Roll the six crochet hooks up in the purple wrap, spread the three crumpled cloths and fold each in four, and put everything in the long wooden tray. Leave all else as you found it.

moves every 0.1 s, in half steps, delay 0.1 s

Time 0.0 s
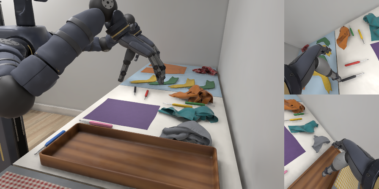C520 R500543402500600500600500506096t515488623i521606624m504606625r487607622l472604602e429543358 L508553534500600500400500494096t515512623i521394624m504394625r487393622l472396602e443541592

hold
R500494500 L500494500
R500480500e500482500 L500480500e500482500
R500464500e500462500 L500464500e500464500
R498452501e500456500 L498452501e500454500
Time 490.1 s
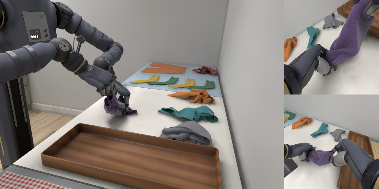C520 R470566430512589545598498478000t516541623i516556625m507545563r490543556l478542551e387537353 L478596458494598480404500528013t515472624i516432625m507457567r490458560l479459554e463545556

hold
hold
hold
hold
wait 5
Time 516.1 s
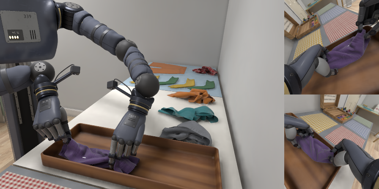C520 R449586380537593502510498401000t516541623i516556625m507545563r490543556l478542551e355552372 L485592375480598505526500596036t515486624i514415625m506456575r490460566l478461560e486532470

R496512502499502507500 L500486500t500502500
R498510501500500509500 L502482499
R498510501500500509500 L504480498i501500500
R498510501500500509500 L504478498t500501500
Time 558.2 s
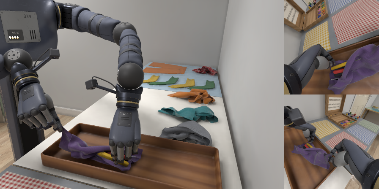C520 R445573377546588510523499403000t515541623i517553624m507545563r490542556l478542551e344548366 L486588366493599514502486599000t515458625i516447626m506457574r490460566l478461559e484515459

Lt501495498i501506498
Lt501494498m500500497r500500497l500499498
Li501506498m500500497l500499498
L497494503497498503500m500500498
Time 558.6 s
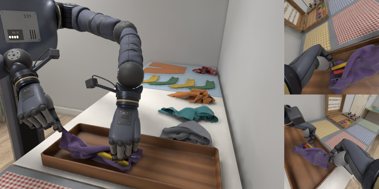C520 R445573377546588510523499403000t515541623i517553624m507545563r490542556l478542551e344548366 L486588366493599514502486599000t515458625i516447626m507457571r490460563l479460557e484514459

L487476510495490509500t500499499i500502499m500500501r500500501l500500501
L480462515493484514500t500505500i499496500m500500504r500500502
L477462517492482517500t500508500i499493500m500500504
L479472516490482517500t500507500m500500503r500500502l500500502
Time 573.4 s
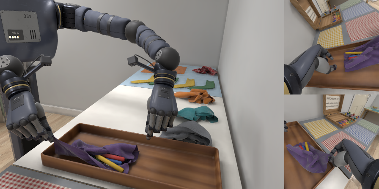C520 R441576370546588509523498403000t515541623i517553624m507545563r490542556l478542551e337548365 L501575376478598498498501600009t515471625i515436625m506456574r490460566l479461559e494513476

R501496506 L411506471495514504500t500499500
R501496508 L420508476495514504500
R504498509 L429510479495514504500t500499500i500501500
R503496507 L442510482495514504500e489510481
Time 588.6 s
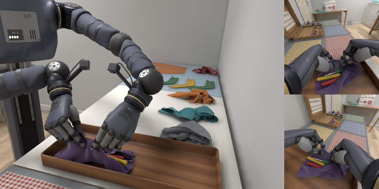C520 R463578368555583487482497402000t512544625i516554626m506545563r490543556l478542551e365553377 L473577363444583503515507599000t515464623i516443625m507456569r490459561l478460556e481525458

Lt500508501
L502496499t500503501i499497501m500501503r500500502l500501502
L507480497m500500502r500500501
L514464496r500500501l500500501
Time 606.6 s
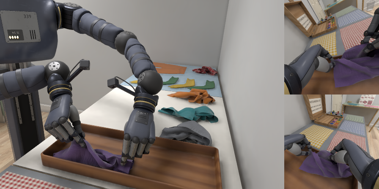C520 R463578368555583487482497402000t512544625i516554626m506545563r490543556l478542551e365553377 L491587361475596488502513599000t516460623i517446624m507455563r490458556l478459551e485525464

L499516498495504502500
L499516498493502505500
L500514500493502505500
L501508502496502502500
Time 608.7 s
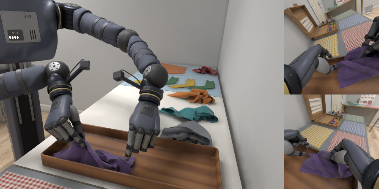C520 R463578368555583487482497402000t512544625i516554626m506545563r490543556l478542551e365553377 L494578362474596489502512599010t515471624i515436625m506456573r490459564l478460558e488519467

Lr500501501l500501501
hold
Lr500501501
L500500500
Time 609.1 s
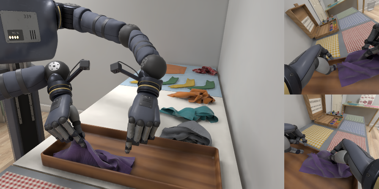C520 R463578368555583487482497402000t512544625i516554626m506545563r490543556l478542551e365553377 L494576363476597490500510599010t516471624i515436625m506456574r490460566l478461559e489517467

Ll501500501
R501498502
R502492505
R506486508
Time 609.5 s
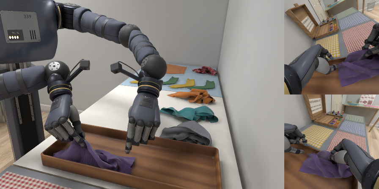C520 R464577368555583487482497402000t512544625i516554626m506545563r490543556l478542551e366553377 L494576363476597490501510599010t516471624i515436625m506456574r490460566l479461560e489517467

R507484510
R507488512e513492501
R508492514
R508496514
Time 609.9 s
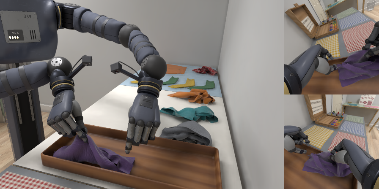C520 R465574371555583487482497402000t512544625i516554626m506545563r490543556l478542551e369552377 L494576363476597490501510599010t516471624i515436625m506456574r490460566l479461560e489517467

R508498514
R509500516
R511502519
R511502521
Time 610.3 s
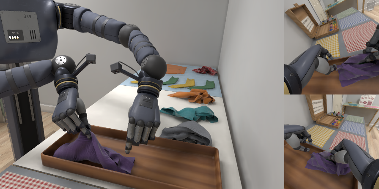C520 R467574374554583487482497402000t512544625i516554626m506545563r490543556l478542551e371552380 L494576363476597490501510599010t516471624i515436625m506456574r490460566l479461560e489517467

R509502520
R508504518
R508506518
R507508516
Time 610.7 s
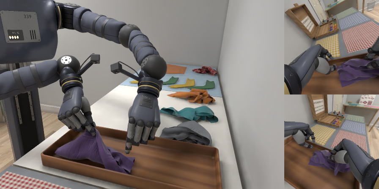C520 R469575378555583487482497402000t512544625i516554626m506545563r490543556l478542551e374553382 L494576363476597490501510599010t516471624i515436625m506456574r490460566l479461560e489517467

R507512516
R507512516
R506512515e508500508
R506512513e507498506
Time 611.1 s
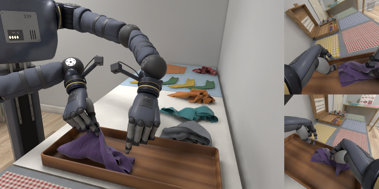C520 R471578382554583487482497402000t512544625i516554626m506545563r490543556l478542551e376554384 L494576363476597490501510599010t516471624i515436625m506456574r490460566l479461560e489517467

hold
hold
R498500501
hold
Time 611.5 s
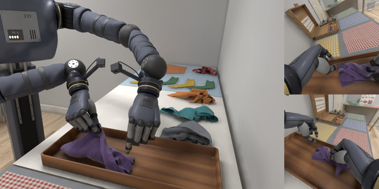C520 R471579383555583487482497402000t512544625i516554626m506545563r490543556l478542551e376554385 L494576363476597490501510599010t516471624i515436625m506456574r490460566l479461560e489517467

hold
hold
hold
hold
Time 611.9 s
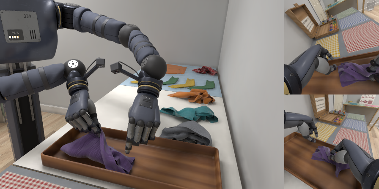C520 R471579383555583487482497402000t512544625i516554626m506545563r490543556l478542551e376554385 L494576363476597490501510599010t516471624i515436625m506456574r490460566l479461560e489517467

hold
hold
hold
hold
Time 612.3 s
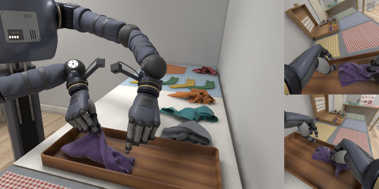C520 R471579383555583487482497402000t512544625i516554626m506545563r490543556l478542551e376554385 L494576363476597490501510599010t516471624i515436625m506456574r490460566l479461560e489517467

hold
hold
hold
hold
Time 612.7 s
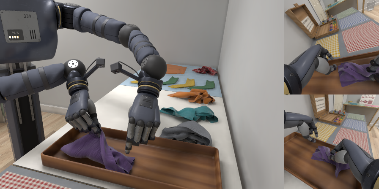C520 R471579383555583487482497402000t512544625i516554626m506545563r490543556l478542551e376554385 L494576363476597490501510599010t516471624i515436625m506456574r490460566l479461560e489517467

hold
hold
hold
hold
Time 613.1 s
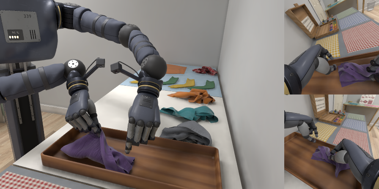C520 R471579383555583487482497402000t512544625i516554626m506545563r490543556l478542551e376554385 L494576363476597490501510599010t516471624i515436625m506456574r490460566l479461560e489517467

hold
hold
hold
hold
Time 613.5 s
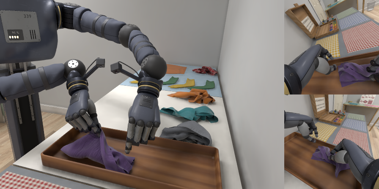C520 R471579383555583487482497402000t512544625i516554626m506545563r490543556l478542551e376554385 L494576363476597490501510599010t516471624i515436625m506456574r490460566l479461560e489517467

hold
hold
hold
hold
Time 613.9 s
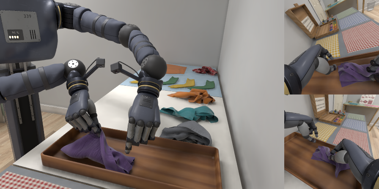C520 R471579383555583487482497402000t512544625i516554626m506545563r490543556l478542551e376554385 L494576363476597490501510599010t516471624i515436625m506456574r490460566l479461560e489517467

hold
hold
hold
hold
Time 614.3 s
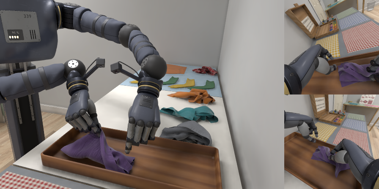C520 R471579383555583487482497402000t512544625i516554626m506545563r490543556l478542551e376554385 L494576363476597490501510599010t516471624i515436625m506456574r490460566l479461560e489517467

hold
hold
hold
hold
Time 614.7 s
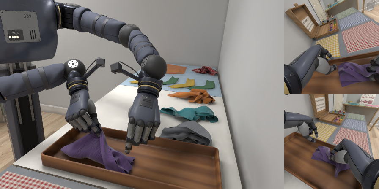C520 R471579383555583487482497402000t512544625i516554626m506545563r490543556l478542551e376554385 L494576363476597490501510599010t516471624i515436625m506456574r490460566l479461560e489517467

hold
hold
hold
hold
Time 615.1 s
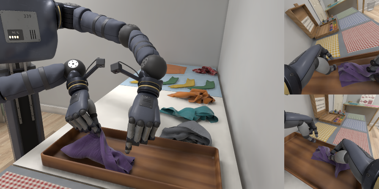C520 R471579383555583487482497402000t512544625i516554626m506545563r490543556l478542551e376554385 L494576363476597490501510599010t516471624i515436625m506456574r490460566l479461560e489517467

hold
hold
hold
hold
hold
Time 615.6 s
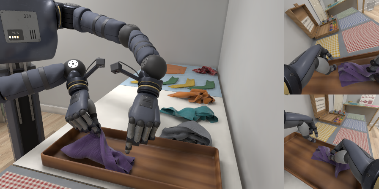C520 R471579383555583487482497402000t512544625i516554626m506545563r490543556l478542551e376554385 L494576363476597490501510599010t516471624i515436625m506456574r490460566l479461560e489517467

hold
hold
hold
hold
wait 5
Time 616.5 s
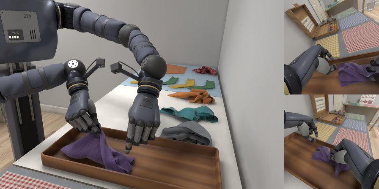C520 R471579383555583487482497402000t512544625i516554626m506545563r490543556l478542551e376554385 L494576363476597490501510599010t516471624i515436625m506456574r490460566l479461560e489517467

hold
hold
hold
hold
hold
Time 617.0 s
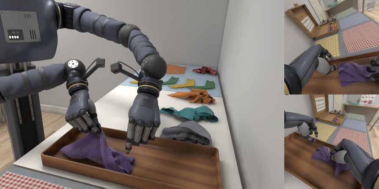C520 R471579383555583487482497402000t512544625i516554626m506545563r490543556l478542551e376554385 L494576363476597490501510599010t516471624i515436625m506456574r490460566l479461560e489517467

hold
hold
hold
hold
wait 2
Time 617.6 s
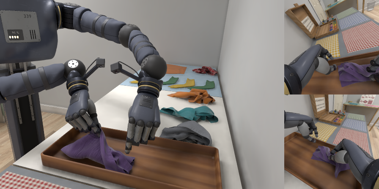C520 R471579383555583487482497402000t512544625i516554626m506545563r490543556l478542551e376554385 L494576363476597490501510599010t516471624i515436625m506456574r490460566l479461560e489517467

hold
hold
hold
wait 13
R501504506
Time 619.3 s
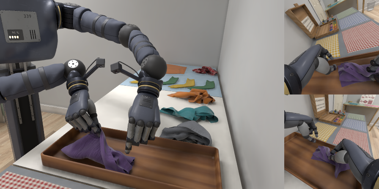C520 R471579383555583487482497402000t512544625i516554626m506545563r490543556l478542551e376554385 L494576363476597490501510599010t516471624i515436625m506456574r490460566l479461560e489517467

R504508514
R503510516
R503510516
R502512514
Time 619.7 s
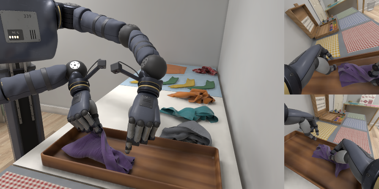C520 R472581386555583487482497402000t512544625i516554626m506545563r490543556l478542551e377555387 L494576363476597490501510599010t516471624i515436625m506456574r490460566l479461560e489517467

R502512514
R502514514
R502516514
R501516513
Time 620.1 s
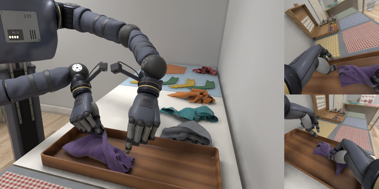C520 R472584389555583487482497402000t512544625i516554626m506545563r490543556l478542551e377556389 L494576363476597490501510599010t516471624i515436625m506456574r490460566l479461560e489517467

R500516511
R500518511
R501518513
hold
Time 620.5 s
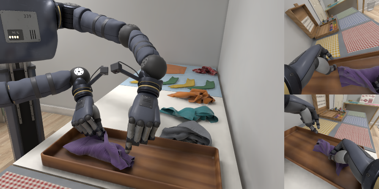C520 R473588392555583487482497402000t512544625i516554626m506545563r490543556l478542551e377558392 L494576363476597490501510599010t516471624i515436625m506456574r490460566l479461560e489517467

hold
R500500500
hold
hold
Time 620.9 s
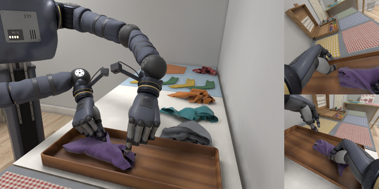C520 R473588392555583487482497402000t512544625i516554626m506545563r490543556l478542551e378558392 L494576363476597490501510599010t516471624i515436625m506456574r490460566l479461560e489517467

hold
hold
hold
hold
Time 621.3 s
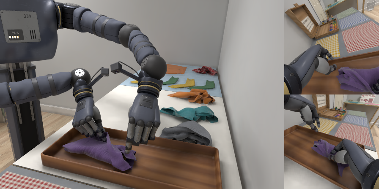C520 R473588392555583487482497402000t512544625i516554626m506545563r490543556l478542551e378558392 L494576363476597490501510599010t516471624i515436625m506456574r490460566l479461560e489517467

hold
hold
hold
hold
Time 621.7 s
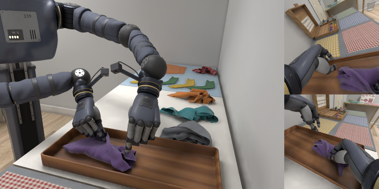C520 R473588392555583487482497402000t512544625i516554626m506545563r490543556l478542551e378558392 L494576363476597490501510599010t516471624i515436625m506456574r490460566l479461560e489517467

hold
hold
hold
hold
hold
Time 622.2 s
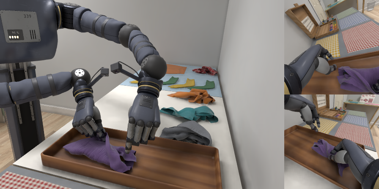C520 R473588392555583487482497402000t512544625i516554626m506545563r490543556l478542551e378558392 L494576363476597490501510599010t516471624i515436625m506456574r490460566l479461560e489517467

L501506528503506501500
L503514556503512501500
L504518559504514500500t500496499i500504499m500500499r500500499l500500499
L502520545504514500500t500501500i500499500m500501500r499500500l500500499
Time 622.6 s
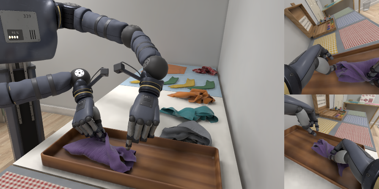C520 R473588392555583487482497402000t512544625i516554626m506545563r490543556l478542551e378558392 L494578372475597494507508599009t516470624i515436625m506456574r490460566l479461560e492518474

L498524531t500496499i500504499m500500499r500500499
L496526521t500501501i500499501m500500501r500500501l500500501
L498524516t500497499i500503499m500499500r501500500l501500500
L499526512t500491498i501509498m500500497r500500498l500500498
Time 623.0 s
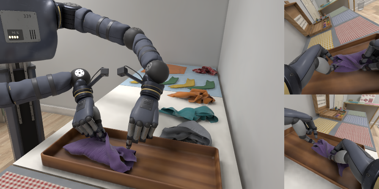C520 R473588392555583487482497402000t512544625i516554626m506545563r490543556l478542551e378558392 L494584377475597496511507599007t516469624i516437625m506456574r490460566l479461560e493521478

L499524507t500501500i500499500m500500501r499500500l500501500e499508503
L497522503t499503501m500500501r499500501l500500501e499504498
L498520501
L498518501
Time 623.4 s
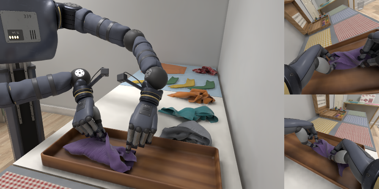C520 R473588392555583487482497402000t512544625i516554626m506545563r490543556l478542551e378558392 L494589378475597496511507599007t515469624i516437625m506456574r490460566l479461560e492523478

L498512501
hold
hold
hold
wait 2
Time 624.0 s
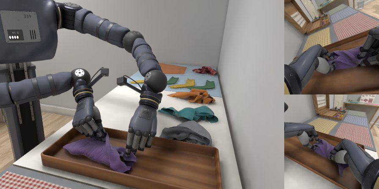C520 R473588392555583487482497402000t512544625i516554626m506545563r490543556l478542551e378558392 L493590378475597496511507599008t515469624i516437625m506456574r490460566l479461560e492524478

hold
hold
hold
hold
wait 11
